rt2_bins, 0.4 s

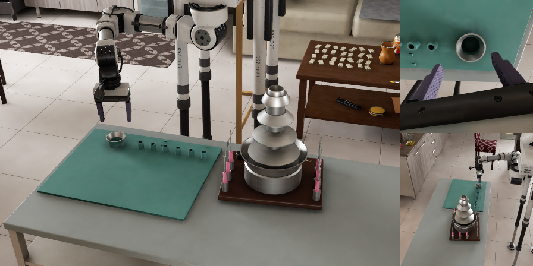R 572 -224 115, 0 1 -100, 26 -97 -1, 80. Base. Camera 1972 572 1024, -80 -29 -53, -32 95 -4

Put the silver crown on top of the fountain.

0 127 122 100 128 128 128 69 128 128 128
